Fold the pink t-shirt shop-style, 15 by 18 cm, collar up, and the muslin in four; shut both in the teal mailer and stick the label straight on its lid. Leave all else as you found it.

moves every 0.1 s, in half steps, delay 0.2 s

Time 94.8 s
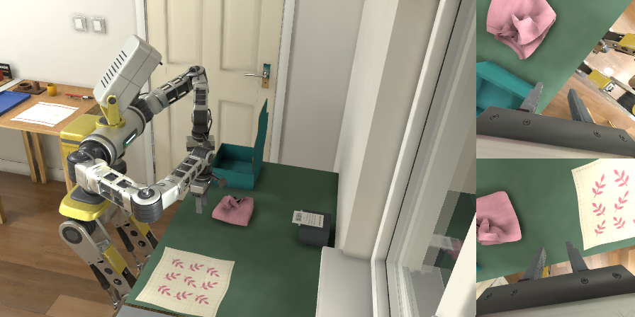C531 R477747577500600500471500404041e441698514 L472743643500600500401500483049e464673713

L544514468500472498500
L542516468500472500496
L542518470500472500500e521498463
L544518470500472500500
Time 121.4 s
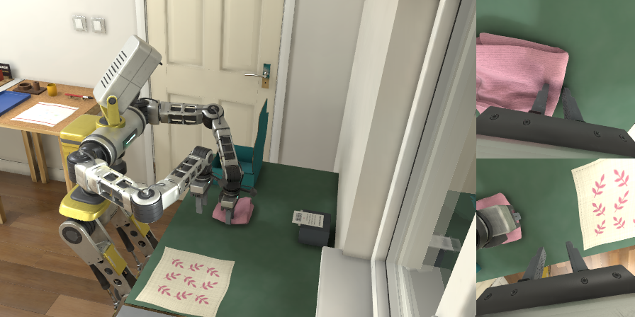C531 R477747577500600500471501404041e441698514 L503780602500600500473500404027e483696665

hold
L500502500
L500504500
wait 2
L500504500
hold
L500504500500500500495
L500504502
L503504504500500500489
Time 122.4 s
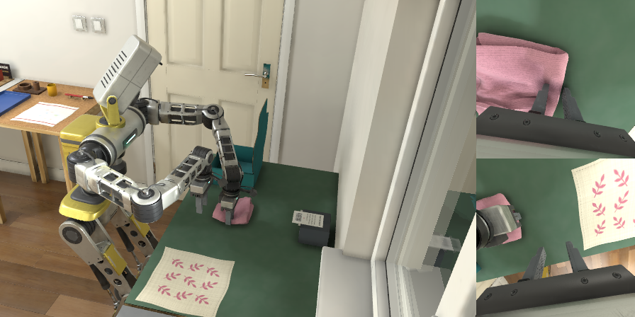C531 R477747577500600500471501404041e441698514 L503780602500600500473500404027e483696665

L501504504
L501504504500500500494
L501504504
L501504506500500500497
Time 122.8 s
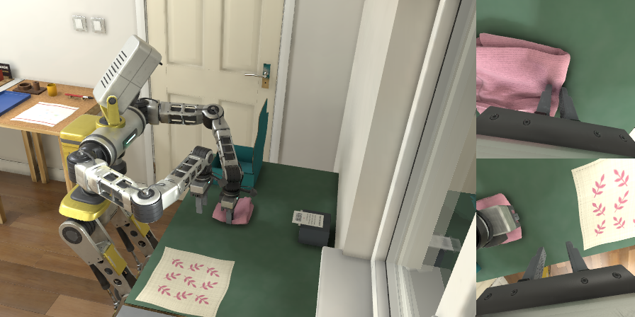C531 R477747577500600500471501404041e441698514 L504780602500600500473500404010e483696665

L503504506
L503504506500500502495
L501506506
L501506506
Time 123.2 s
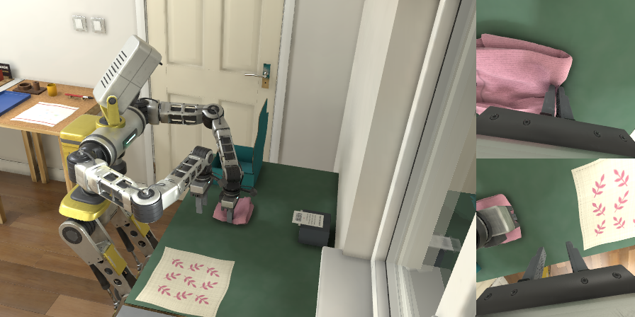C531 R477747577500600500471501404041e441698514 L504780603500600500473500404003e483696666

L501506506
hold
hold
hold
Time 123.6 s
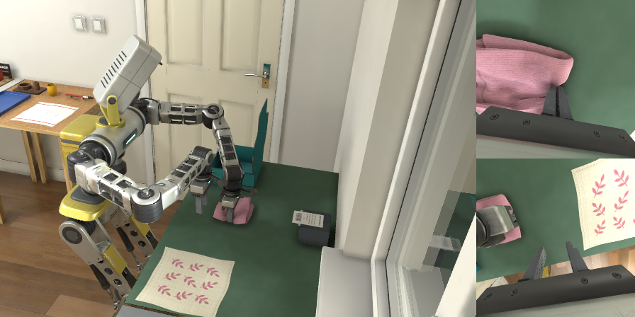C531 R477747577500600500471501404041e441698514 L504781603500600500473500404003e483697666

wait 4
L500496502
L501492506
L499480506
L499468506
L501460506500498498500
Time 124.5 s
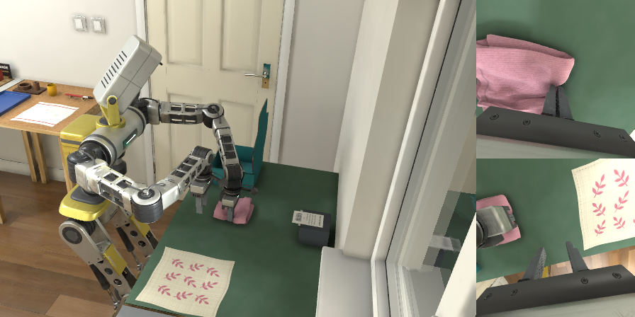C531 R477747577500600500471501404041e441698514 L504779604499600500473500404003e483696667

L499456508
L499454510
L498456512
L498456512500498502500e496472517
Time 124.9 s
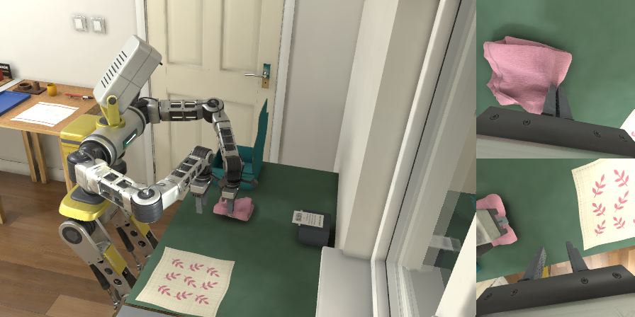C531 R477747577500600500471501404041e441698514 L504771606500600500473500404003e483692670

L496456515e494468519
L495458521500498500500
L495458523500498500500
L495458523
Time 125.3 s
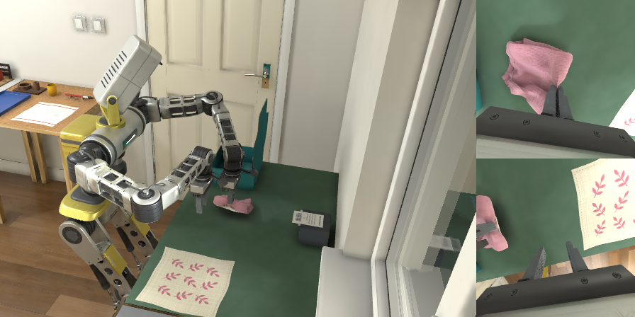C531 R477747577500600501471501404041e441698514 L503761609500600500474500403003e482686674

L493460525500498500500
L493462527500498500500
L493462527500498500500
L493466527
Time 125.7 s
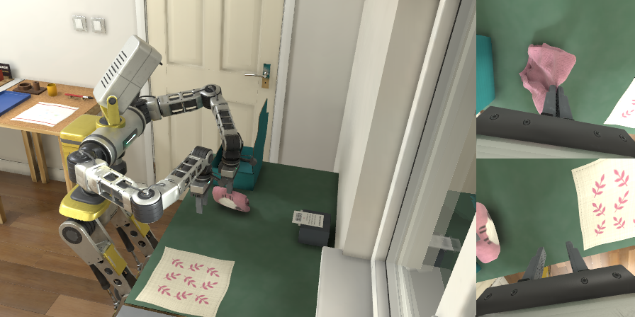C531 R477747577500600501471501404041e441698514 L502752614500600500476500403003e481681680

L494468529
L492470533
L493470535
L495470535e484482532
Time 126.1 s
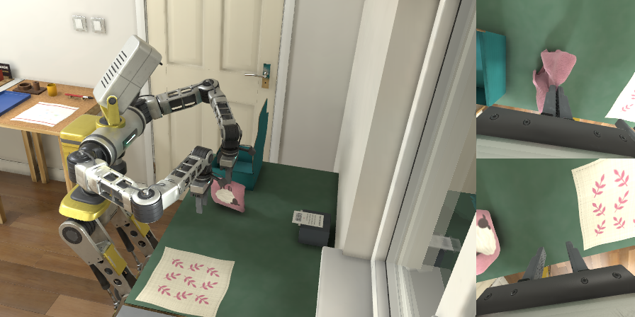C531 R477747577500600501471501404041e441698514 L501745620500600500476500403003e478678687

L495472537
L493474539
L493476539
L495480537
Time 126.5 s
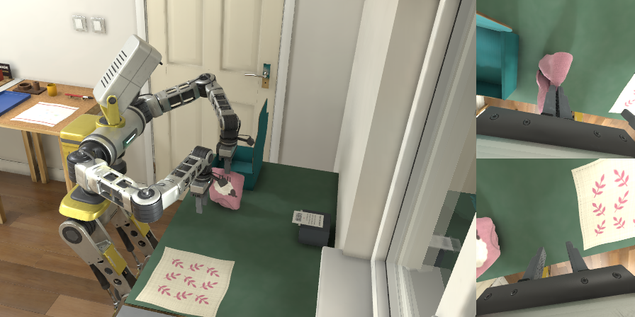C531 R477747577500600501471501404041e441698514 L499739628500600500476500403003e475674695

L496482533
L495488527
L496492519
L499496508
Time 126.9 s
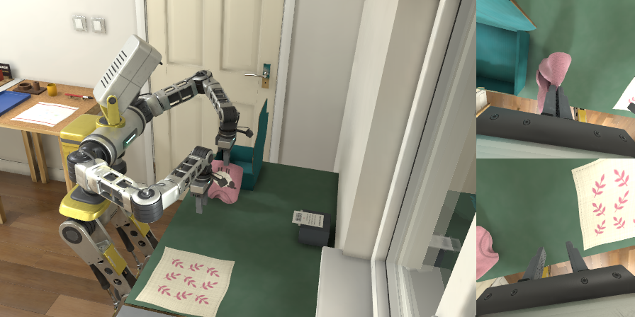C531 R477747577500600501471501404041e441698514 L498734636500600500476500403003e471674702

L500498502
hold
L500500500500498500500
hold
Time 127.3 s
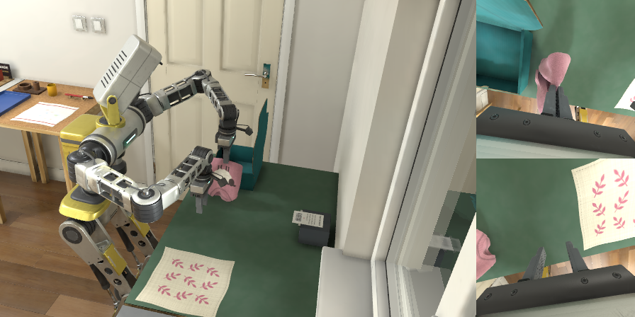C531 R477747577500600500471501404041e441698514 L498734638500600500476500403003e470674704

hold
hold
hold
hold
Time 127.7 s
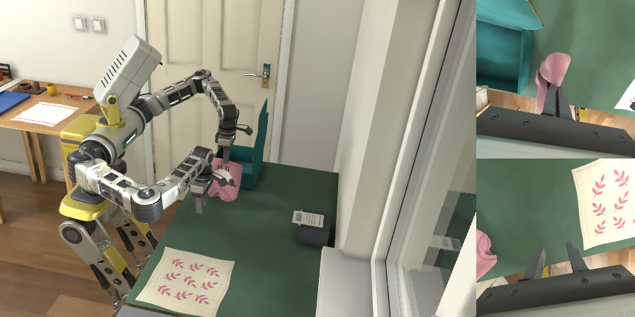C531 R477747577500600500471501404041e441698514 L498734638500600500477500403003e470674704

hold
hold
hold
hold
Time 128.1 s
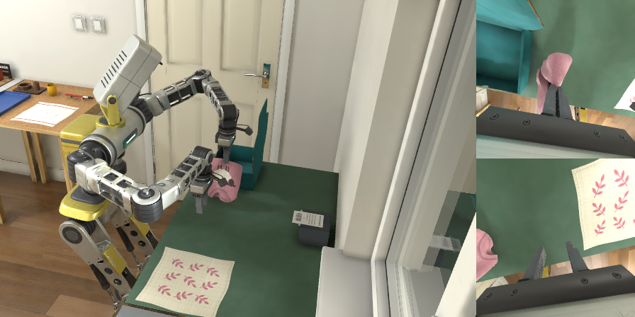C531 R477747577500600500471501404041e441698514 L498734638500600500477500403003e470674704

hold
hold
hold
hold
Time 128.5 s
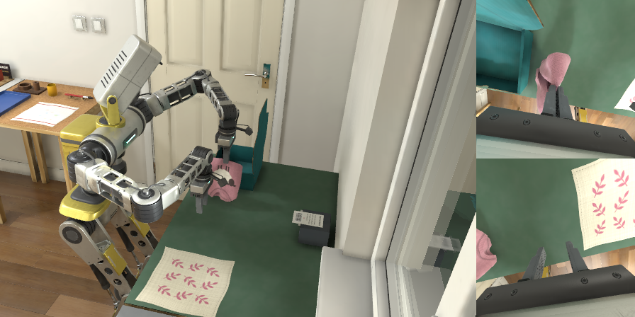C531 R477747577500600500471501404041e441698514 L498734638500600500477500403003e470674704

hold
hold
hold
hold
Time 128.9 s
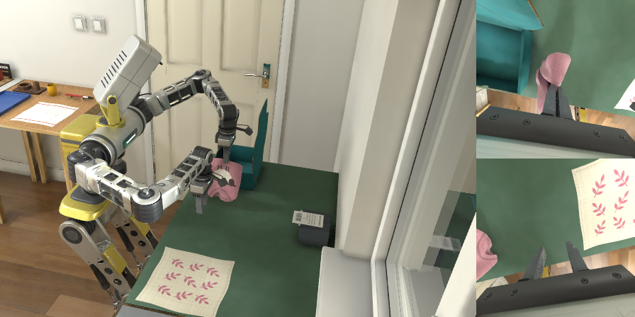C531 R477747577500600500471501404041e441698514 L498734638500600500477500403003e470674704

hold
hold
hold
hold
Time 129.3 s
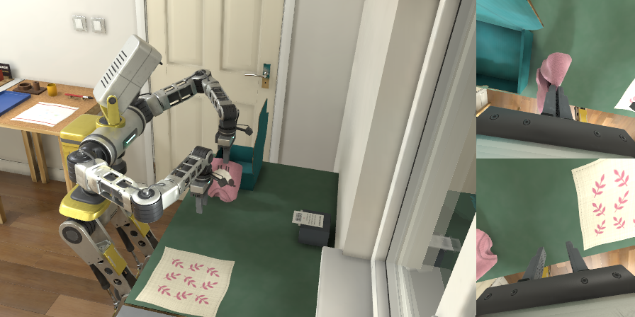C531 R477747577500600500471501404041e441698514 L498734638500600500477500403003e470674704

hold
hold
hold
hold
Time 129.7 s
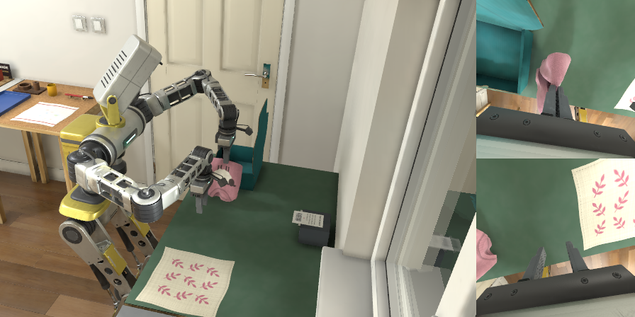C531 R477747577500600500471501404041e441698514 L498734638500600500477500403003e470674704

hold
L503500508
L504500516
L508500527
L511500535
L511500541
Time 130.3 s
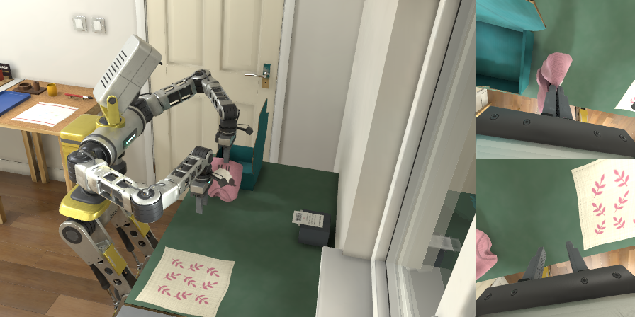C531 R477747577500600500471501404041e441698514 L499734639500600500477500403003e470674705

L512500545
L514502547500502502500e481506527
L514502547e481504525
L512502547e481506525
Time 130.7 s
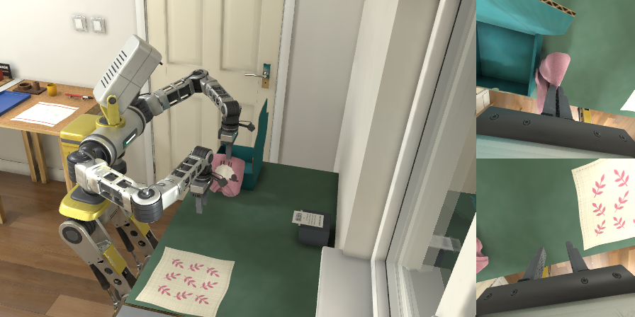C531 R477747577500600501471501404041e441698514 L501734648500600500477500403003e466676711

L510502547
L510506545
L512512543
L512518543
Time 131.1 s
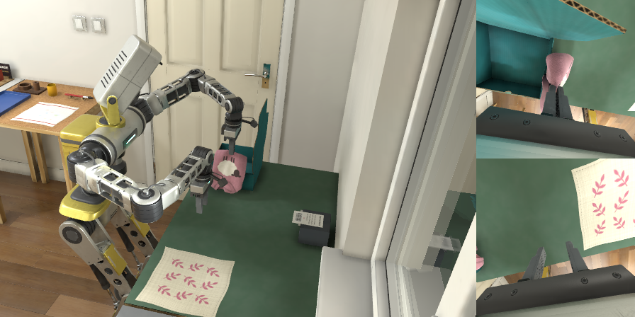C531 R477747577500600501471501404041e441698514 L504734658499600500476500403003e462678717

L510524543
L510528543
L509530541
L509530539
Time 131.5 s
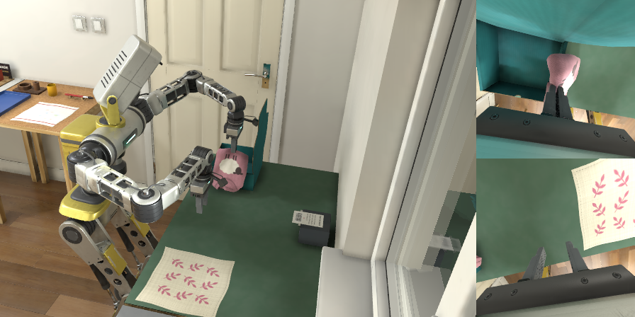C531 R477747577500600501471501404041e441698514 L506738667499600500476500403003e459681721

L509530539
L509530537
L509530537
L509530537
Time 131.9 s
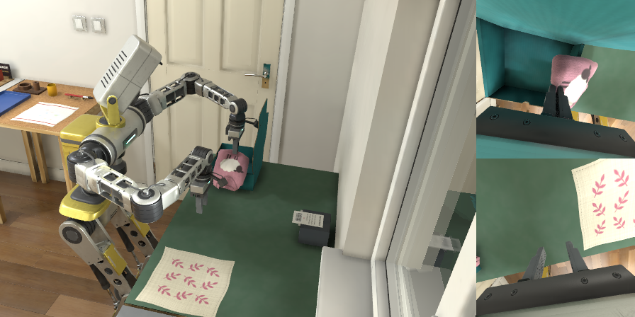C531 R477747577500600501471501404041e441698514 L508744676499600500476500403003e456685725

L509532537
L509534535e491506507
L508534533e491506507
L508530529e495506505
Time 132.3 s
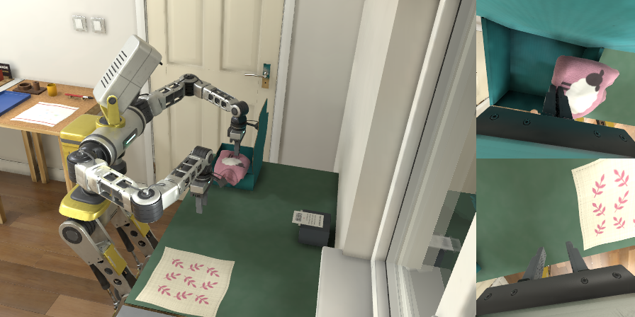C531 R477747577500600500471501404041e441698514 L510751684499600500476500403003e453688727

L505528526
L503522520
L504514514
L503506508
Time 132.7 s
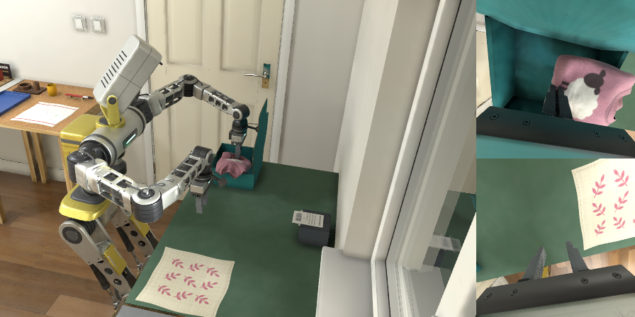C531 R477747577500600500471501404041e441698514 L512758690499600500476500403003e452689728

L500502502
hold
hold
hold
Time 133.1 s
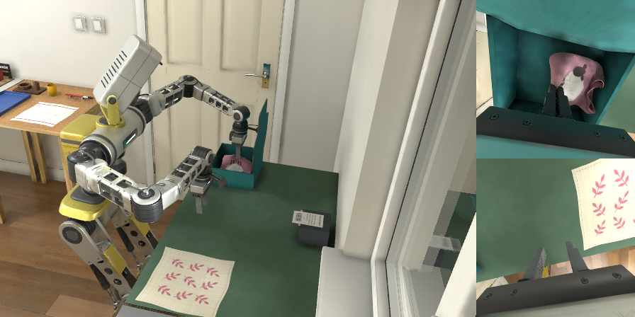C531 R477747577500600500471501404041e441698514 L512760692499600500476500403003e452690728

hold
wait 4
L501504504
L503506508
L504512514
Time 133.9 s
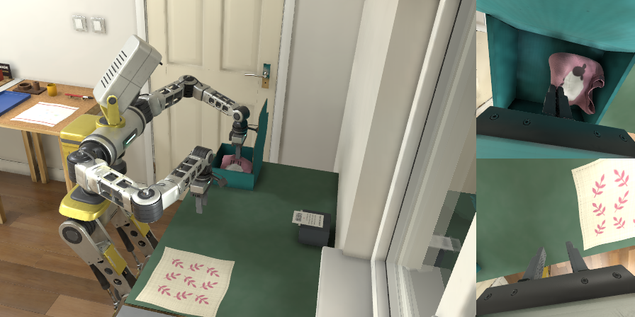C531 R477747577500600500471501404041e441698514 L512760692499600500476500403003e452690728

L504516518
L505520522
L505520524500500498500
L505522526
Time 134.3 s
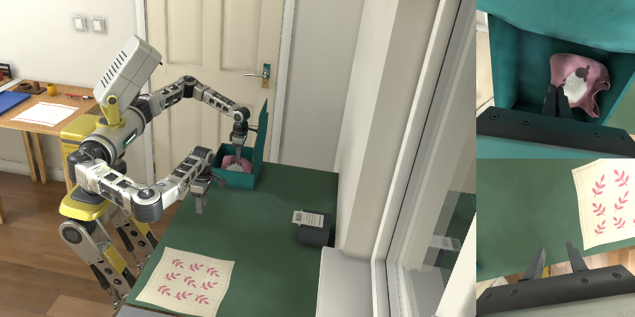C531 R477747577500600500471501404041e441698514 L513762695499600500476500403003e452691729

L505522526
L505524524
L505524524
L505524524
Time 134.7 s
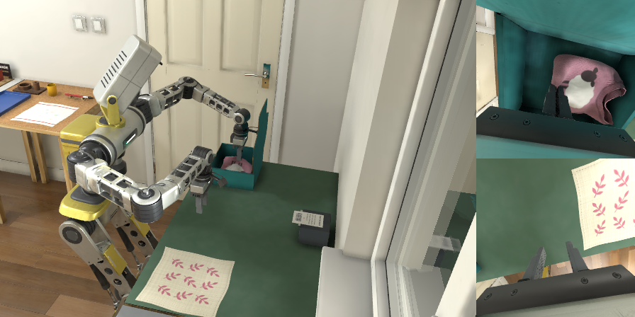C531 R477747577500600500471501404041e441698514 L514767700500600500476500403003e451692729

L507524523
L505522520
L504518516
L504514514
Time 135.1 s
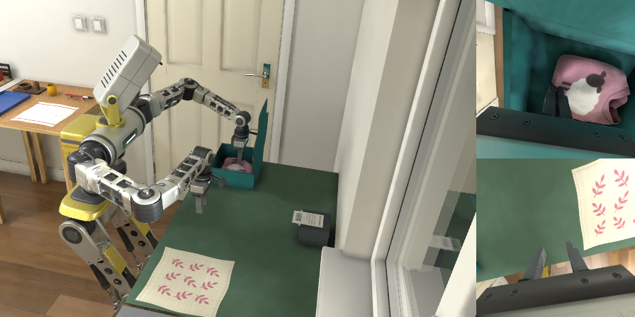C531 R477747577500600500471501404041e441698514 L515772705500600500476500403003e451694729

L503510510
L501506504
hold
hold
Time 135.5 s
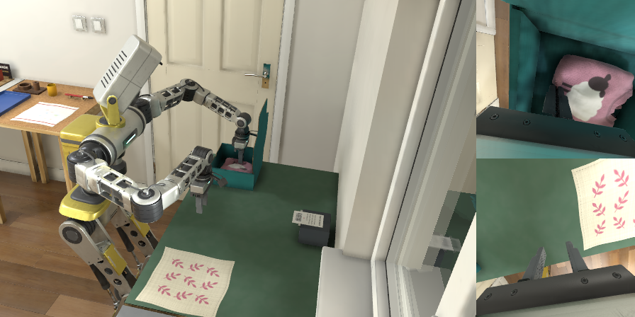C531 R477747577500600500471501404041e441698514 L516775708500600500476500403003e452695729

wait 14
L501508504500498500500
L501514508500498500510
L501512508500500500509
L501504506500500500515
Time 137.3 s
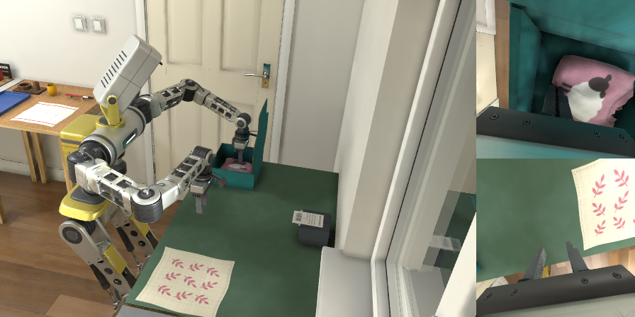C531 R477747577500600500471501404041e441698514 L516776708500600500477500403003e452695729

L503498506
L503498508
hold
L500500502
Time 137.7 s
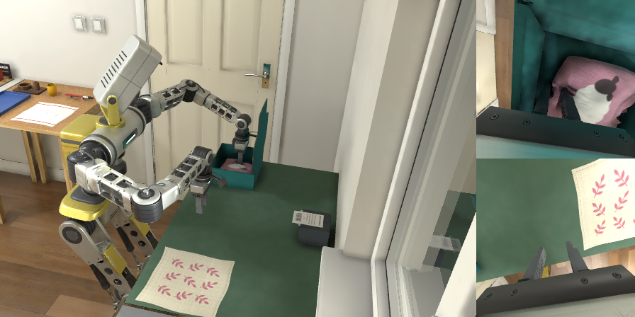C531 R477747577500600500471501404041e441698514 L516777710500600500477500403021e452695728

hold
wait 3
L500490500
L500478502
L500464502
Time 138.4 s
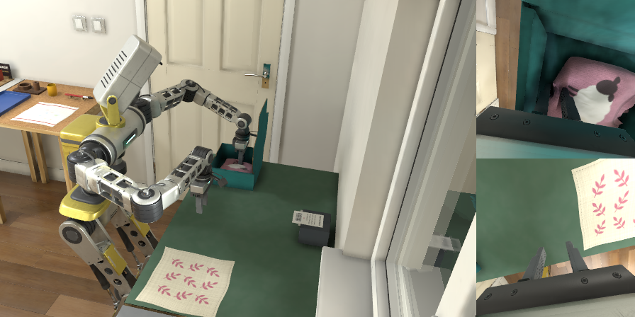C531 R477747577500600500471501404041e441698514 L516777710500600500477500403021e452695728

L500452500500502500500
L498440498e489480506
L496432499
L493430495
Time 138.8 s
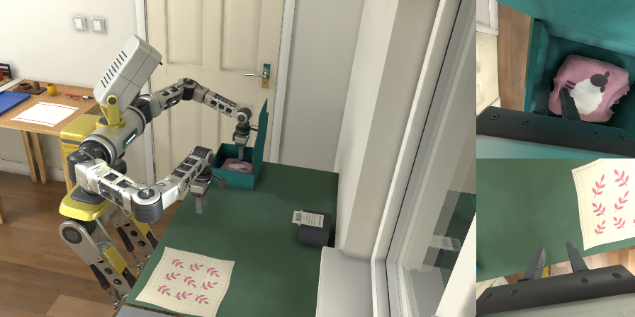C531 R477747577500600500471501404041e441698514 L516768711500600500476500403021e450694730

L491432493
L489440493
L483448490500500502504
L472456488
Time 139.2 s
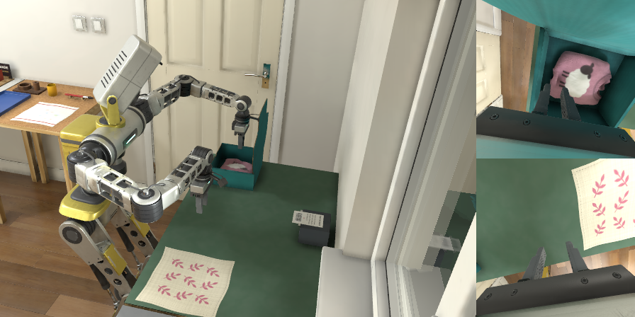C531 R477747577500600500471501404041e441698514 L515754710500600500476500403021e447691732

L462458485
L449462482
L441466482500500500504
L439474480
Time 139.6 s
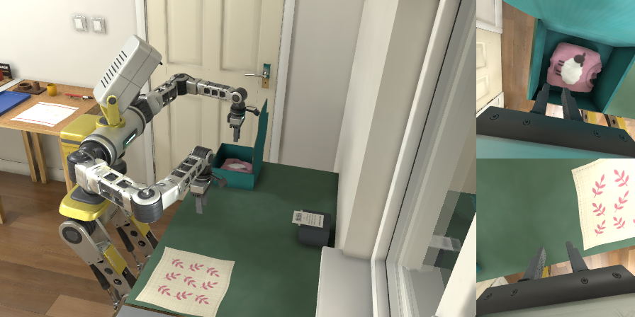C531 R477747577500600500471501404041e441698514 L508744707500600500476500403025e442690734

L443480481
L454488486
L466494490
L483496494
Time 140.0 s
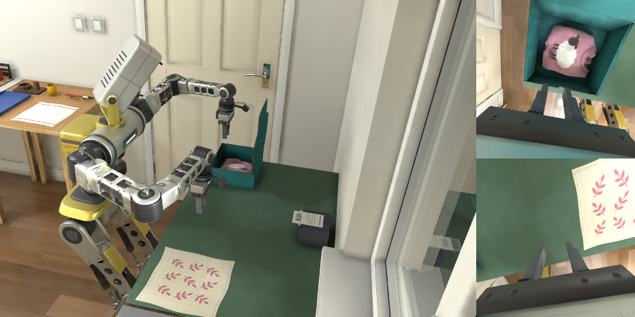C531 R477747577500600500471501404041e441698514 L496738703500600500476500403029e434693738

hold
hold
hold
L509504495500500500503
L521510489500500500504
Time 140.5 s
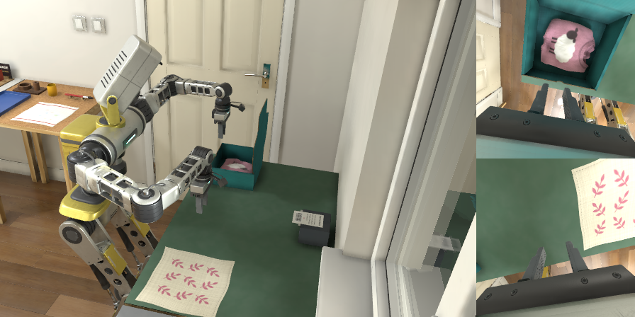C531 R477747577500600500471501404041e441698514 L492738702500600500476500403029e431695739

L534516481
L543520476500500500503
L549528473
L551534473e547480476
